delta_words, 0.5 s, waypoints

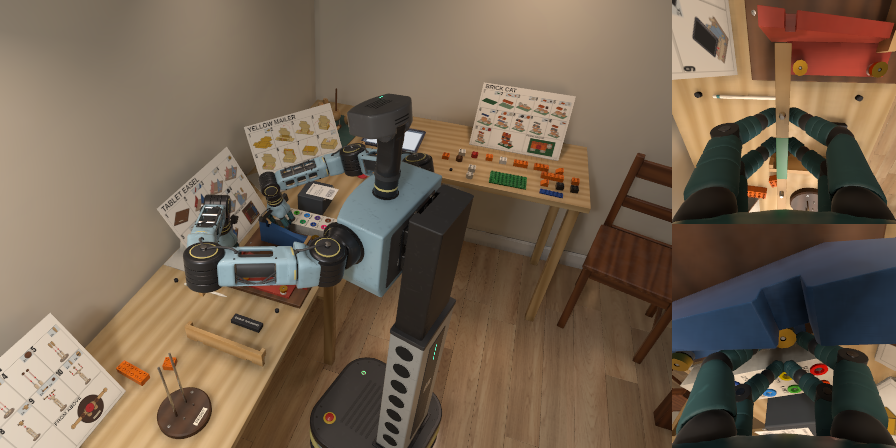R -180 1159 1406, 16 97 21, -79 0 61, 25, tips 18 -21 132, 19 20 131, -19 7 132, -19 -7 131. L -330 1050 1086, -3 100 2, 94 4 -34, 5, tips 19 9 130, 19 -12 131, -19 -12 130, -19 9 130. Base. Camera 1212, 1 64 77, 100 -1 0

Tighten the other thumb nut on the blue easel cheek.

R left 5 away 3 ccw 22 close 23t500532482i500456471m500460465r500540466 L right 0 tipaway 0 close 5t499474484i498541468m498539469r498461467 B500500500
